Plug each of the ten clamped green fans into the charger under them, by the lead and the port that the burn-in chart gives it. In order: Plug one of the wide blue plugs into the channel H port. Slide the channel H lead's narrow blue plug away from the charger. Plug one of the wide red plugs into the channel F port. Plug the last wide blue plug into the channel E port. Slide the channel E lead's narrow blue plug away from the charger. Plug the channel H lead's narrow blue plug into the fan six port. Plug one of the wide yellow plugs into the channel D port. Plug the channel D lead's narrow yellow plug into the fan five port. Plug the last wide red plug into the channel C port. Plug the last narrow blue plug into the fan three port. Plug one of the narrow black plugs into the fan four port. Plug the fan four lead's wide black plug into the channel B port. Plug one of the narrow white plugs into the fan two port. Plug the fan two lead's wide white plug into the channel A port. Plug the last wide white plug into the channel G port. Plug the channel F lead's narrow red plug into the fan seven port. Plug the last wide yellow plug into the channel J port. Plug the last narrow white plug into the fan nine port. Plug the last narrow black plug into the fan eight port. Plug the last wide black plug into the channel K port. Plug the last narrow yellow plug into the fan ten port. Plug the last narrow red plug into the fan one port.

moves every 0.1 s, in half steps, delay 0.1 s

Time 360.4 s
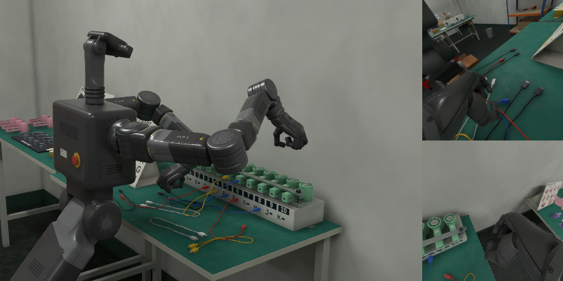C514 R559610673495596529598511481011t517529606i518566607m506543574r490541566l478539560e506591597 L458675761494593535598499518011t517472607i517435608m507457575r490460566l479461560e433596786

L488522510508542502500
L491532506506528501500
L493530503
L498518502
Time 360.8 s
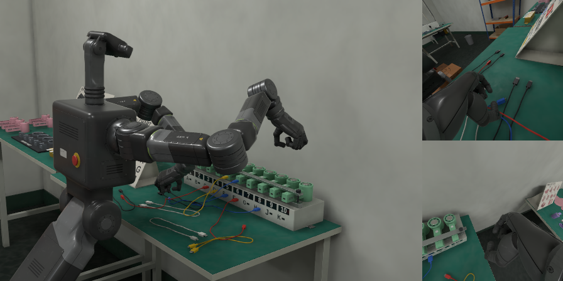C514 R559610673495596529598511481011t517529606i518566607m506543574r490541566l478539560e506591597 L456679763503591540600500494011t517472607i517435608m507457575r490460566l479461560e434596784

hold
hold
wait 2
L497510504
L498522508500498500500
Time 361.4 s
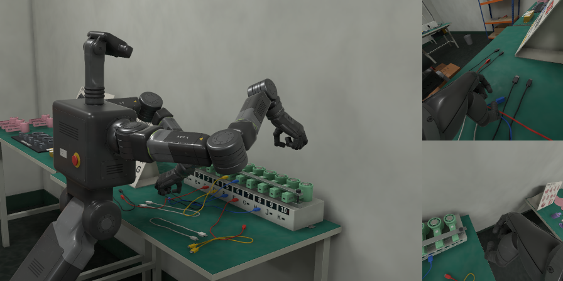C514 R559610673495596529598511481011t517529606i518566607m506543574r490541566l478539560e506591597 L457681763503591541600500494011t517472607i517435608m507457575r490460566l479461560e435597783

L500536510500496500500
L500540510500494500500
L501536506
L499526504
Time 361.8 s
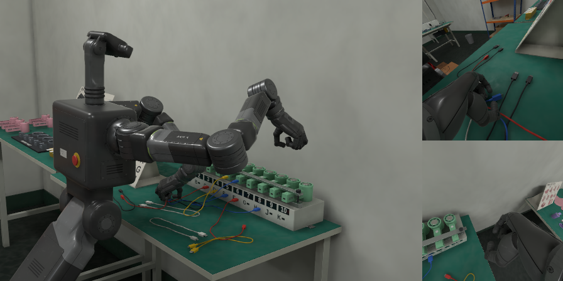C514 R559610673495596529598511481011t517529606i518566607m506543574r490541566l478539560e506591597 L457688764501591541600500497011t517472607i517435608m507457575r490460566l479461560e435601783

L498518502
L498512502
Lt501500500
hold
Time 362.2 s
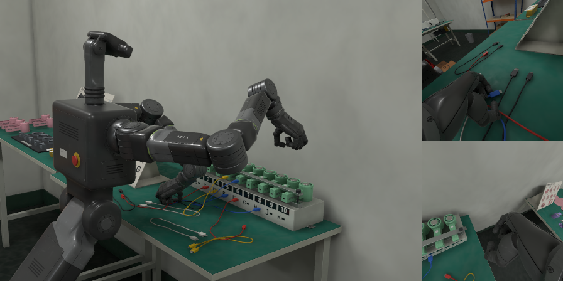C514 R559610673495596529598511481011t517529606i518566607m506543574r490541566l478539560e506591597 L457691765501591541600500497011t517472606i517435608m507457575r490460566l479461560e435604782

hold
hold
Lt499500500
hold
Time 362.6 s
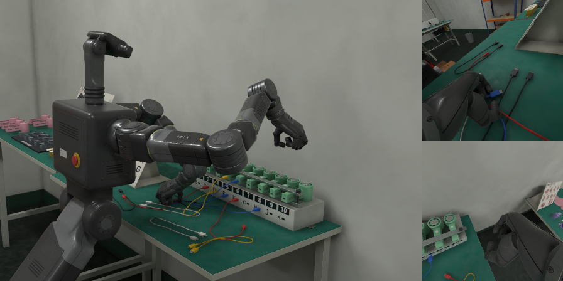C514 R559610673495596529598511481011t517529606i518566607m506543574r490541566l478539560e506591597 L457691764502591541600500497011t518472606i517435608m507457575r490460566l479461560e435604782

hold
Lt499496500i500504500
Lt500495500i501505500
hold
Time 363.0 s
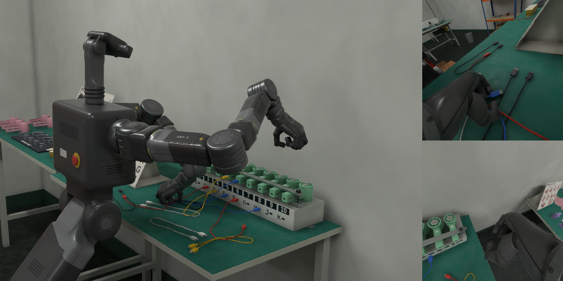C514 R559610673495596529598511481011t517529606i518566607m506543574r490541566l478539560e506591597 L457691765502591541600499497010t518471606i518436608m507457575r490460566l479461560e435604782

Lt500501500i501505500
Li500505500
Li500505500
Lt500499500i500501500
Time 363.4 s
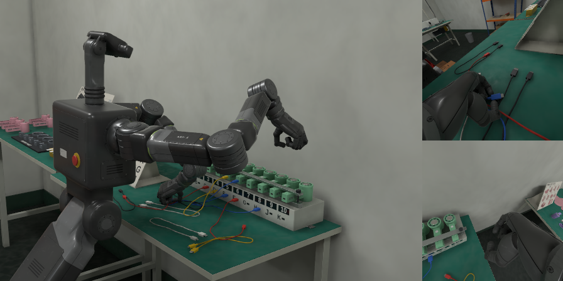C514 R559610673495596529598511481011t517529606i518566607m506543574r490541566l478539560e506591597 L457691765502591541600500497007t518471606i518442608m507457575r490460566l479461560e435604782

Lt500495499i500502498m500500498r500500498l500500498
Lt500492498i501505497m500500497r500500497
Lt500492497i501506497m500500497l501500497
Lt500493497m500500497r500500497l501499497
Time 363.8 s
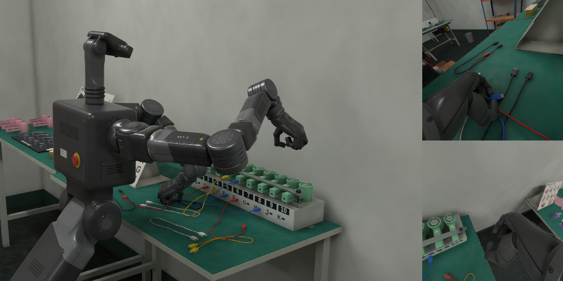C514 R559610673495596529598511481011t517529606i518566607m506543574r490541566l478539560e506591597 L458691765502591541600499497003t518468606i519444607m507456572r490460564l479461558e435604782

Lt500493497i501506497m500500497r500500497
Li501507497m500500497r500500497l500500498
Lm500500497r500500497l500500498
Lt500493497m500500497l500500498
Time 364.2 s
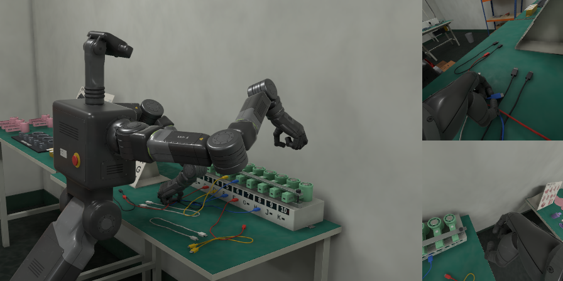C514 R559610673495596529598511481011t517529606i518566607m506543574r490541566l478539560e506591597 L457691765502591541600500497002t518466606i518443608m507456569r490460561l479460555e435604782

Lm500500497r500499497l500499498
L494498501
L494494501i502508496m500500497l500499498
L496486501r499499498
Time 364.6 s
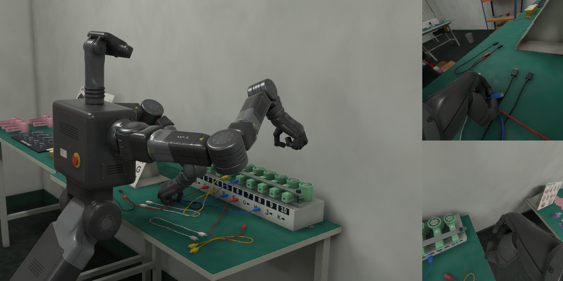C514 R559610673495596529598511481011t517529606i518566607m506543574r490541566l478539560e506591597 L457691765501591541600500497001t518466606i518443608m507456566r490459558l479459553e435604782

L498478502
L498466500m500499499l500499499
L498458500
L498456500t500495498i500507497r500498499
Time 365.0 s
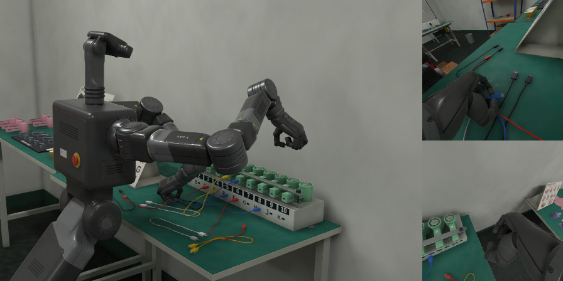C514 R559610673495596529598511481011t517529606i518566607m506543574r490541566l478539560e506591597 L457686765501591541600500497002t518466606i520443609m507456563r490458556l478458551e435602783

L498462502t500497499i500505498r500499500e497470504
L498474502m500500501r500499501l501501501
Lm500500502r500500502
Ll501501502
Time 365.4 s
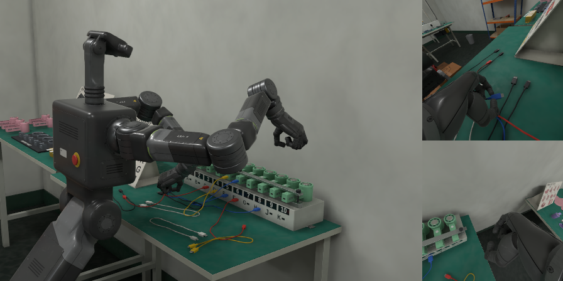C514 R559610673495596529598511481011t517529606i518566607m506543574r490541566l478539560e506591597 L457680765501591540600500497002t518466606i519443609m507455563r490457557l478459551e434596784

Li501506497r500501501
Lt500496498
L498492500
L500472500
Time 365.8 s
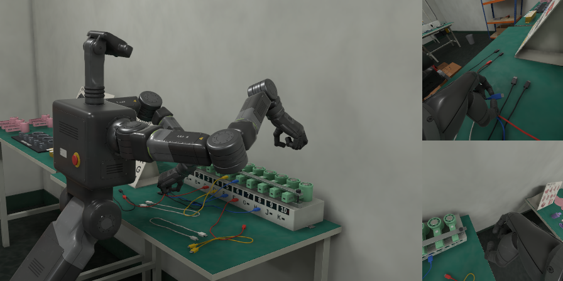C514 R559610673495596529598511481011t517529606i518566607m506543574r490541566l478539560e506591597 L457680765501591541600500497002t518466607i519443609m507455565r490458558l479459553e434596784

L511452508499510496500t500495498r500499499l500500499
L534442523496530489500m500500499
L558444538493550484500l500499499
L573452545489560482500i501507497r500500499
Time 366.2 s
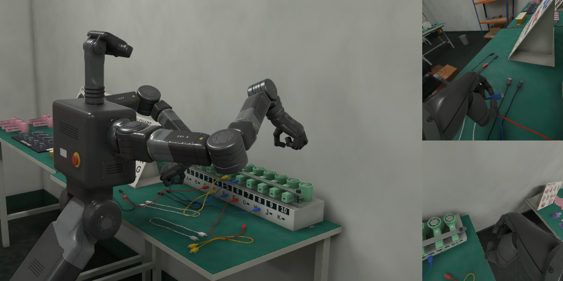C514 R559610673495596529598511481011t517529606i518566607m506543574r490541566l478539560e506591597 L462672767510592538599496485002t518466607i519443609m507455564r490457557l478459552e433591785

L576460548489562482500m500500499
L571468544489556484500t501494497i501507496l500500499
L563474541489550486500t501493497i501508496
L554482535490540490500t501492496i501508495r500499499
